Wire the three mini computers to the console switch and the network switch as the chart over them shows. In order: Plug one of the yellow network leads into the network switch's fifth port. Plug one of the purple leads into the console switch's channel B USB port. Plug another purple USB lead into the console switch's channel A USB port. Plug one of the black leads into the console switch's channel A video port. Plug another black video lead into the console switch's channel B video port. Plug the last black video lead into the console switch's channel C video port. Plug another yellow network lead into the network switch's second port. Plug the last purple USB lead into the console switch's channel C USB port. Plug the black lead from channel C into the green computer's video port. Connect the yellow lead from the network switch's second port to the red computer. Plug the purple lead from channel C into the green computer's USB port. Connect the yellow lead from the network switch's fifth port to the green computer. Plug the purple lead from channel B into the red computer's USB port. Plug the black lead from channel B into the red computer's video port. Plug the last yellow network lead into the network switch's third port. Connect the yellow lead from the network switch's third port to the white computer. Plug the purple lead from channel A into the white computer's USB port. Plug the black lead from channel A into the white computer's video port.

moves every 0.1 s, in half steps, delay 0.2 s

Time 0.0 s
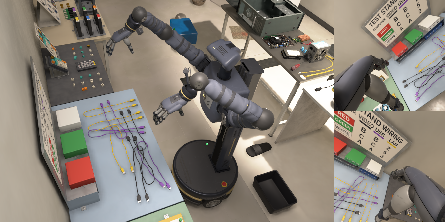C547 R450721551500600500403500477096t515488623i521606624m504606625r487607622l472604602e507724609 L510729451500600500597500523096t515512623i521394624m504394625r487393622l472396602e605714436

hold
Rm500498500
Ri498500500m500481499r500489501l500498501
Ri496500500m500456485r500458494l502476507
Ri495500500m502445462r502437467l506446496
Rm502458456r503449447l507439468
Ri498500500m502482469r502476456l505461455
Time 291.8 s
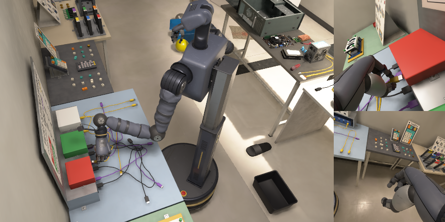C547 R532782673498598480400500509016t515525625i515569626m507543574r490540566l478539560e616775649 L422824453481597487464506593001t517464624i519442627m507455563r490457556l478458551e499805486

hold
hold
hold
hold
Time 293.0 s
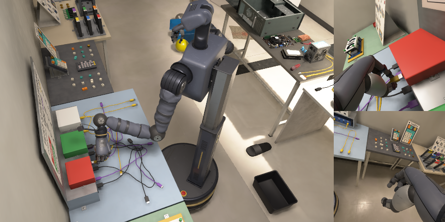C547 R532782673498598480400500509016t515525625i515569626m507543574r490540566l478539560e616775649 L422824453481597487464506593001t519465625i519442627m507455563r490457556l478458551e499805486

hold
hold
hold
hold
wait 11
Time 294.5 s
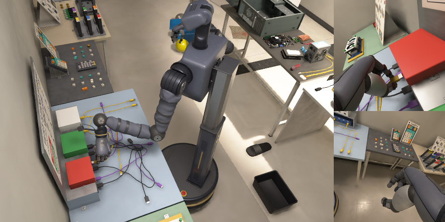C547 R532782673498598480400500509016t515525625i515569626m507543574r490540566l478539560e616775649 L422824453481597487464506593001t519465625i519442627m507455563r490457556l478458551e499805486

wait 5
L500502502
hold
hold
L496500498
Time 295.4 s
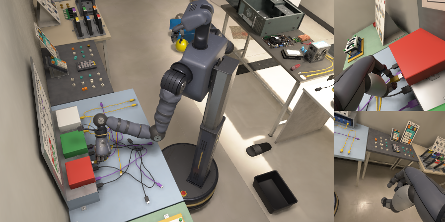C547 R532782673498598480400500509016t515525625i515569626m507543574r490540566l478539560e616775649 L422824453481597487464506593001t519465625i519442627m507455563r490457556l478458551e499805486

L494500498
L494500498e493500512
L494500498e493502520
L494500498e493502518
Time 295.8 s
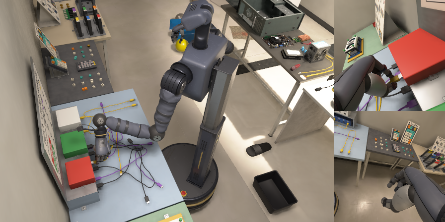C547 R532782673498598480400500509016t515525625i515569626m507543574r490540566l478539560e616775649 L422824453481597487464506593001t519465625i519442627m507455563r490457556l478458551e498805487

Le494500510
Lt504480493
hold
hold
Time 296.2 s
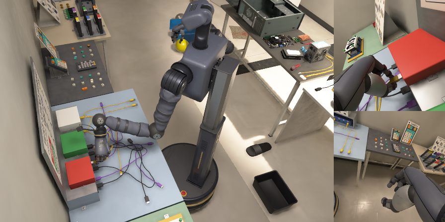C547 R532782673498598480400500509016t515525625i515569626m507543574r490540566l478539560e616775649 L421824453481597487464506593001t518465625i519442627m507455563r490457556l478458551e498805490

L494498500500500494500t505475490i502526488
L490496500501498488500t505466484i504534481
L488496499503498486500t505465483i505535481
L490496496503498486500i507533482e468492507
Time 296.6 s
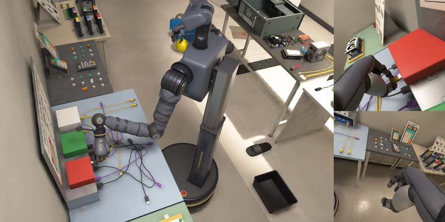C547 R532782673498598480400500509016t515525625i515569626m507543574r490540566l478539560e616775649 L421824453485598487464507593001t519465625i516443626m507455563r490457556l478458551e495804490

L490494496503498486500e467492515
L486496495501498488500e469490515
L484498495500500492500e472490511
L484500495500500494500e477492513
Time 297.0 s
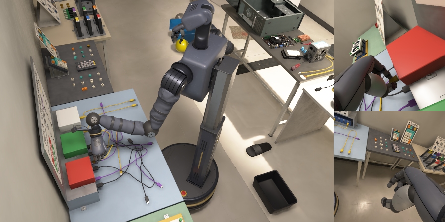C547 R532782673498598480400500509016t515525625i515569626m507543574r490540566l478539560e616775649 L420823453496599489464508593001t519465625i516443626m507455563r490457556l478458551e488803492

L482498495e479494515
L480500495e483494515
L478502495e485494515
L476502493t506467484i508536481e483494515
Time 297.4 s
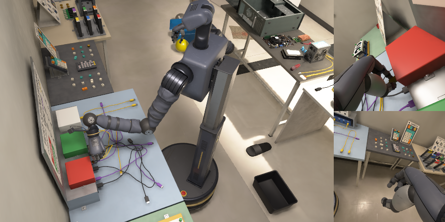C547 R532782673498598480400500509016t515525625i515569626m507543574r490540566l478539560e616775649 L418823453499599490463509593000t517464624i516442627m507455563r490457556l478458551e485802495

L474500493t503467484i508537480e483494515
L478500495e485494513
L478500497
hold
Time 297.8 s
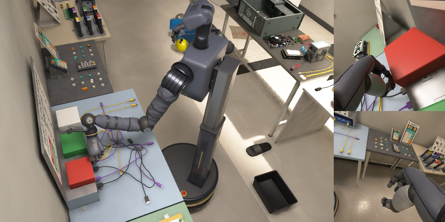C547 R532782673498598480400500508016t515525625i515569626m507543574r490540566l478539560e616775649 L417823452499599489463510592000t513463624i515441627m507455563r490457556l478458551e483801498

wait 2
L490500500500502500500t504483494i504521493
L496500500500500500500t501500500i500501500
L498500500t500502500i500499500
L498500500t500503500i499498499
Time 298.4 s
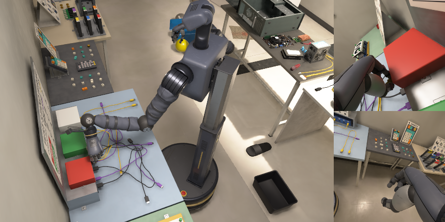C547 R532782673498598480400500509016t515525625i515569626m507543574r490540566l478539560e616775649 L417823452500599489463510592000t512462624i516440627m507455563r490457556l478458551e483801499

L500500500t500504500i500498499
Lt501507500i499494498m500500502r500501502l500501501
R500500500 L506492502t502509500i499492498m500500504r501504503l501502505
L510486504t503507500i500495499m500501504r500501505l500501503
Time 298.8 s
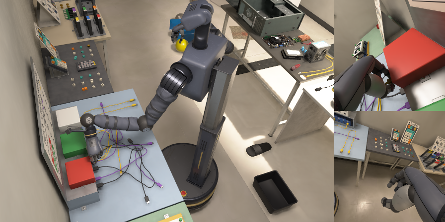C547 R532782673498598480400500509016t515525625i515569626m507543574r490540566l478539560e616775649 L416823452499599489463510592005t511466624i515436627m507455563r490457556l478458551e483801499

L518478507500510500500i500499500m499501507r500501504l501501506
L530472511500520500500m499500506r500500506l501501504
L541470522500532498500t501501501m500500502
L542472536500542498500m500500502r500500504l500500502
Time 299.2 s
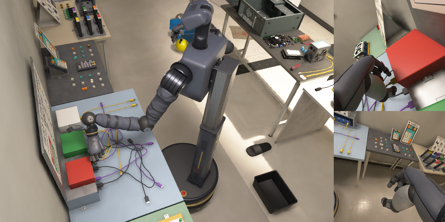C547 R531782673499598480400500509016t515525625i515569626m507543574r490540566l478539560e616775649 L418820453499599489466510593015t514474624i515430625m507456568r490459560l478460555e485802499

L525482571502548500500i500501500m500500502l500500501
L504490602502548500500e551512522
L489496621502546500500m500500502e533506529
L479500623504542500500e519504533
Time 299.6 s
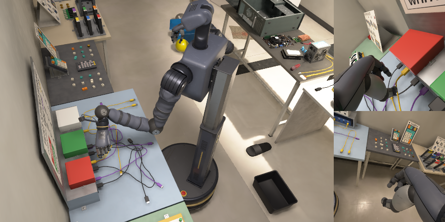C547 R532782673498598480400500509016t515525625i515569626m507543574r490540566l478539560e616775649 L426814465496599491499509600016t515475625i515431626m506457572r490460566l479461559e500806501

R500500500 L477502623504540500500e510500538
L477504623504538500500e506498538
L475506623504538500500e499498524
L475512623506540500500e490498504
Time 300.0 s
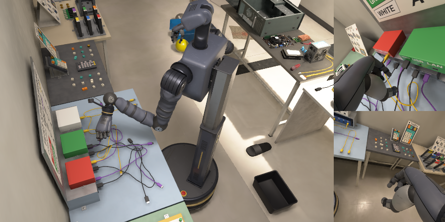C547 R531782673499598480400500509016t515525625i515569626m507543574r490540566l478539560e616775649 L423814488494600494527508596016t515475625i515431626m506457574r490459566l479461559e503807506

L477518621506540500500e490498508
L477522621504538500500e491496524
L477524623504538500500e479494513
L477528621504538498500e472494505
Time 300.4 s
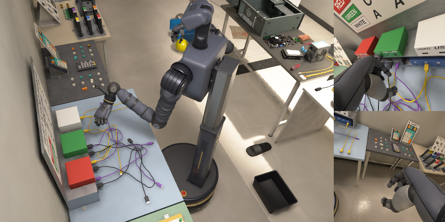C547 R532782673499598480400500509016t515525625i515569626m507543574r490540566l478539560e616775649 L417817519493600499556505582016t515475625i515431626m506457574r490459566l479461559e501806512

L477534617504538498500
L477538617504538498500e473490517
L477538619504540498500e448484496
L477540615504538498500e427478483
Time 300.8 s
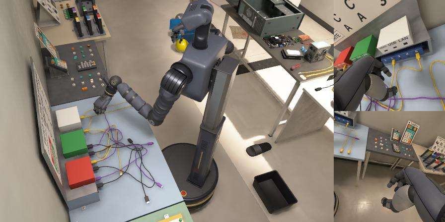C547 R532782673498598480400500509016t515525625i515569626m507543574r490540566l478539560e616775649 L413824545495600502577503563016t515475625i515431626m506457574r490459566l479461559e495804515

L478546605504534498500e425474487
L480550589504530498500e434472495
L487554561504520498500e450474492
L491558534504510500500e472484495
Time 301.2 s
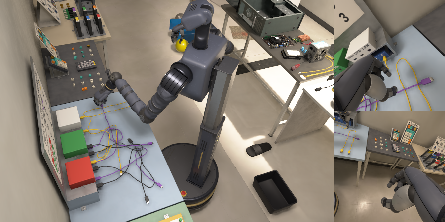C547 R532782673498598480400500509016t515525625i515569626m507543574r490540566l478539560e616775649 L409833570497600504592501540016t515475625i515431626m506457574r490459566l479461559e480799514

L497550514e492496498
L498536502502502500500
L498518498
L500506498
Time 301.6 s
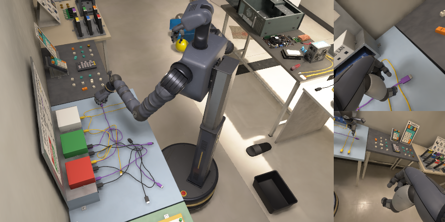C547 R532782673498598480400500509016t515525625i515569626m507543574r490540566l478539560e616775649 L408844577498600506594500533016t515475625i515431626m506457574r490459566l479461559e477797514

hold
L500500498
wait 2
L496502506
L493506514500498500500
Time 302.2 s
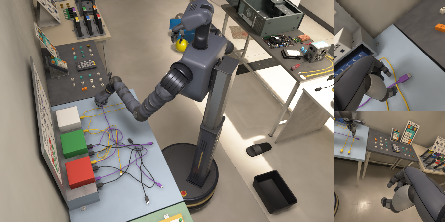C547 R532782673498598480400500509016t515525625i515569626m507543574r490540566l478539560e616775649 L407845577498600506594500533016t515475625i515431626m506457574r490459566l479461559e477797514

L493510518
L493514518500498500500
L495516514
L496518508500498500500
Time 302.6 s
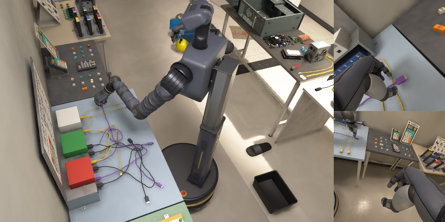C547 R532782673498598480400500509016t515525625i515569626m507543574r490540566l478539560e616775649 L406847580498600506594500534016t515475625i515431626m506457574r490459566l479461559e476796517

L498518504
L500516502
L500516500
L500516500
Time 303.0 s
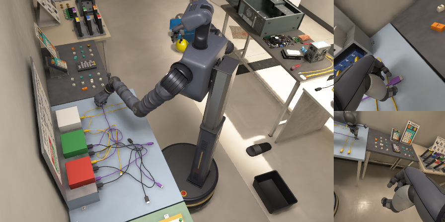C547 R532782673498598480400500509016t515525625i515569626m507543574r490540566l478539560e616775649 L405851582498600506594500535016t515475625i515431626m506457574r490459566l479461559e476795520

L500512498
hold
hold
Lt500495500i500505500
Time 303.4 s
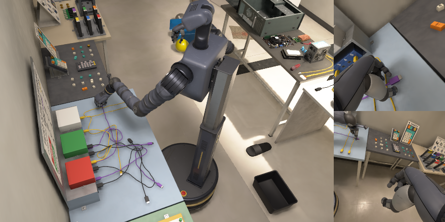C547 R532782673498598480400500509016t515525625i515569626m507543574r490540566l478539560e616775649 L405852582497600507594500535015t515475625i515431625m506457574r490459566l479461559e476795521

Lt500494500
Li500506500
Lt500494500i501507500
Lt500494500i501507500
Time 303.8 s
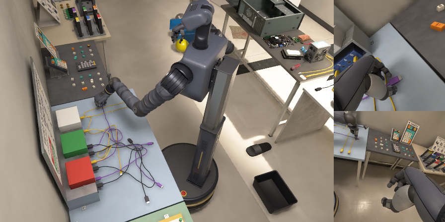C547 R532782673498598480400500509016t515525625i515569626m507543574r490540566l478539560e616775649 L405852582497600507594500535011t515471625i515433626m506457574r490459566l479461559e476795521

L504514498500500498500t500494499i501508499
L506514500t500494499i501510499
Lt500495500i501510499
Lt501494498i502511497
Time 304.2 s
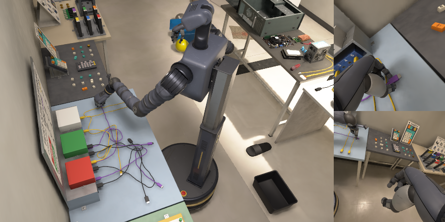C547 R532782673498598480400500509016t515525625i515569626m507543574r490540566l478539560e616775649 L405852581496600507594501535003t515465624i515436627m506457574r490459566l479461559e476795521

Lt502482493i504523491m500500498r500500498l500500498
Lt504471486i507533483m500500497r500500497
Lt504467484i507534482l501500497
L506512500t504467484i507534483m500500497r500500497
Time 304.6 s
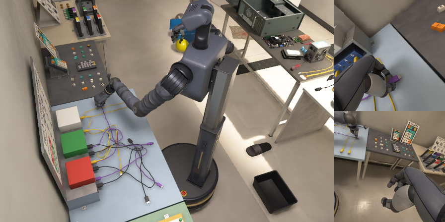C547 R532782673498598480400500509016t515525625i515569626m507543574r490540566l478539560e616775649 L405852582496600507594501535001t515464624i515439626m506456572r490460564l478461558e476795521

L504504500i507534483m500500497r500500497l501499498
L504494500m500500497l500500498
L502486500m500500497r500500497l500500498
L498476500500500500500
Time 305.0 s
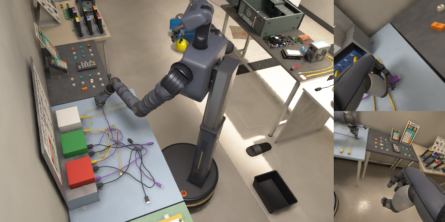C547 R532782673498598480400500509016t515525625i515569626m507543574r490540566l478539560e616775649 L405852582497600507594500535001t515464624i515439626m507456569r490460561l479460555e476795520

L498470500m500500497r500499497l500499498
L500468498
L500480500m500500497r500499498l500499498
L500494500
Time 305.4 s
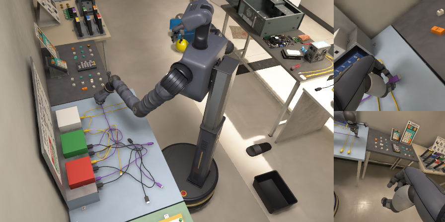C547 R532782673498598480400500509016t515525625i515569626m507543574r490540566l478539560e616775649 L405846582497600507594500535001t515464624i515439626m507456566r490459558l479459553e476795520

hold
Lm500499498r499499499l500499499
hold
L500496500t505469485i507533484
L502482494500498500500t504471487i506531486r500499499
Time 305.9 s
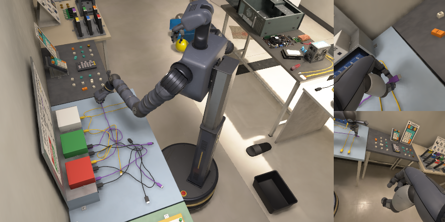C547 R532782673498598480400500509016t515525625i515569626m507543574r490540566l478539560e616775649 L405845582497600507594500535001t515464624i515439626m507455563r490458556l478458551e476795520

L505466486500494500500t504473488i506529487
L512458463502484500500t503474489i505528488
L519458439504474502500t503475489
L526458413504464502500i505527488e520520447
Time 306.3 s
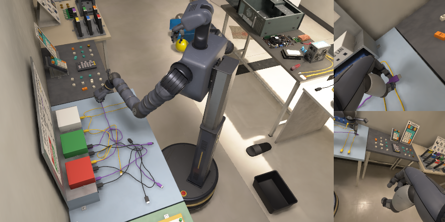C547 R532782673499598480400500509016t515525625i515569626m507543574r490540566l478539560e616775649 L406839578497600507592500540001t515464624i515439626m507455562r490457556l478458551e476796517

L534456394504456502500t503476490
L537454384504452502500
L539456382502450504500i504526489
L539462380502448504500t504477490
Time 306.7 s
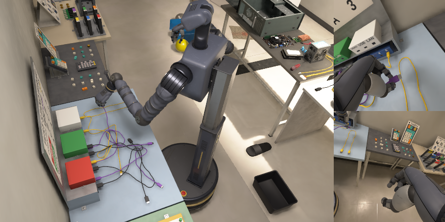C547 R532782673499598480400500509016t515525625i515569626m507543574r490540566l478539560e616775649 L412830560493599509578500562001t515464624i516439626m507455562r490457556l478458551e480799508

L539466380502448504500e547516464
L539472380502448504500e572524499
L539478376502446504500e589526528
L543486374500444504500e583520532
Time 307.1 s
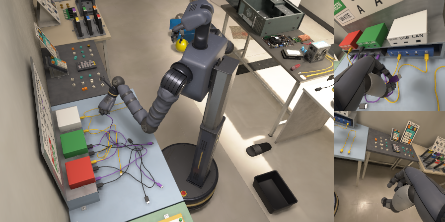C547 R532782673498598480400500509016t515525625i515569626m507543574r490540566l478539560e616775649 L419822534486599509550500587002t516464624i515439626m507455562r490457556l478458551e489803498

L541490378498446506500e565510527
L533494386496446504500e543506526
L522498399498448504500e519502527
L503504428498454504500e495498532
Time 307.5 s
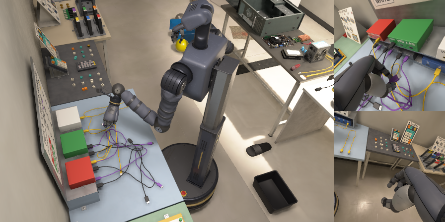C547 R532782673498598480400500509016t515525625i515569626m507543574r490540566l478539560e616775649 L428818508480598503512499599002t516464624i515439626m507455562r490457556l478458551e506807503

L486508457498462502500e475494535
L481510479498470500500e471492531
L484508491498480500500t501477491e475492523
L492504496498490500500
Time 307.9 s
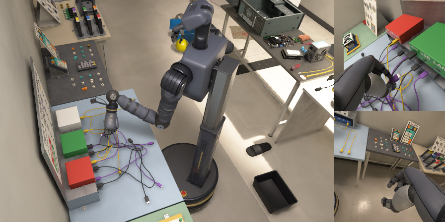C547 R532782673498598480400500509016t515525625i515569626m507543574r490540566l478539560e616775649 L427820494478597496478499598002t517464624i515439626m507455562r490457556l478458551e505807511

hold
hold
L500500500
hold
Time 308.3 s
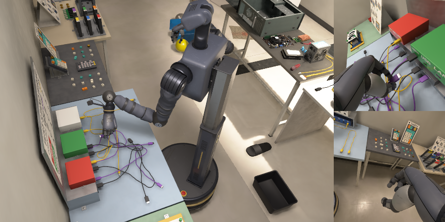C547 R532782673498598480400500509016t515525625i515569626m507543574r490540566l478539560e616775649 L426820493478597494474500597002t517464624i515440626m507455562r490457556l478458551e503806513

hold
hold
hold
Lt500476490
hold
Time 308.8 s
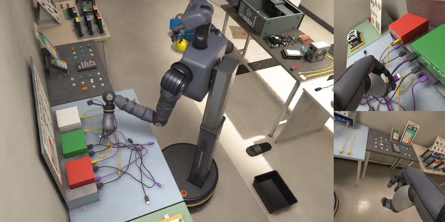C547 R532782673498598480400500509016t515525625i515569626m507543574r490540566l478539560e616775649 L426820493478597494474500597002t517464624i515440626m507455562r490457556l478458551e503806513

hold
hold
hold
hold
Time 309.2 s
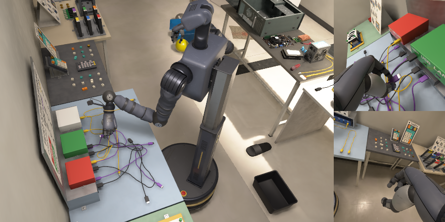C547 R532782673498598480400500509016t515525625i515569626m507543574r490540566l478539560e616775649 L426820493478597494474500597002t515464624i515439626m507455562r490457556l478458551e503806513

hold
hold
hold
hold
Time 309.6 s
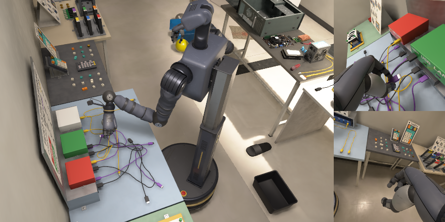C547 R532782673498598480400500509016t515525625i515569626m507543574r490540566l478539560e616775649 L426820493478597494474500597002t515464624i515439626m507455562r490457556l478458551e503806513

hold
hold
hold
hold
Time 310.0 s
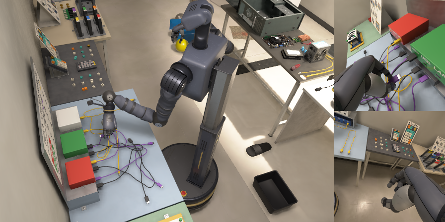C547 R532782673498598480400500509016t515525625i515569626m507543574r490540566l478539560e616775649 L426820493478597494474500597002t515464624i515439626m507455562r490457556l478458551e503806513

hold
hold
hold
L482504495496496500500t503477491i505525490e482498493
L462510490492492502500e466494491
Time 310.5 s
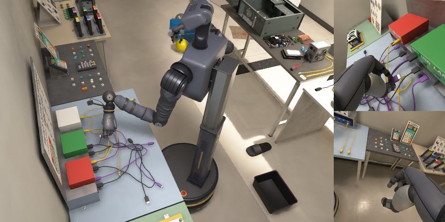C547 R532782673498598480400500509016t515525625i515569626m507543574r490540566l478539560e616775649 L426820493478597494474500597002t514464624i515439626m507455562r490457556l478458551e503806513

L447514486490490502500t503478491i504524490
L443516486490490502500
L449512486492492502500t503479492i503523491
L459508488494496502500t506479492i492521491
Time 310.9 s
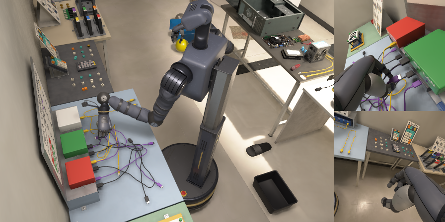C547 R532782673498598480400500509016t515525625i515569626m507543574r490540566l478539560e616775649 L417823491477597487468505595001t514464624i523440626m507455562r490457556l478458551e497805512

L472504489498498502500t507483494i489515493
L482502493
L492500496t509484494i492518491
Li501524490
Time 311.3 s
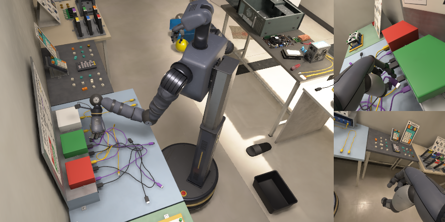C547 R532782673498598480400500509016t515525625i515569626m507543574r490540566l478539560e616775649 L409824488477596483465508593000t506461623i519440626m507455562r490457556l478458551e488802512

hold
Lt506479492
L500500500t504478492
hold
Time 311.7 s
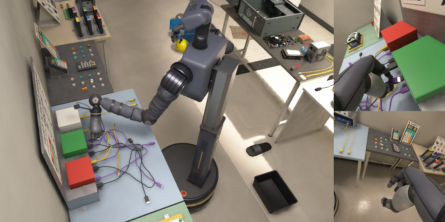C547 R532782673498598480400500509016t515525625i515569626m507543574r490540566l478539560e616775649 L408824488477596483465508593001t509464624i516440626m507455562r490457556l478458551e488802512

Lt503479492
hold
hold
hold
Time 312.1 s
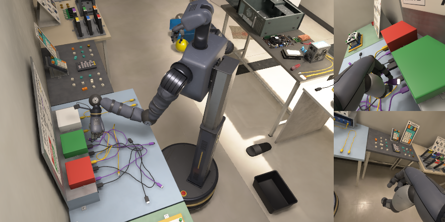C547 R532782673498598480400500509016t515525625i515569626m507543574r490540566l478539560e616775649 L408824488477596483465508593000t504464623i516442626m507455562r490457556l478458551e488802512

hold
Lt507480494
hold
hold
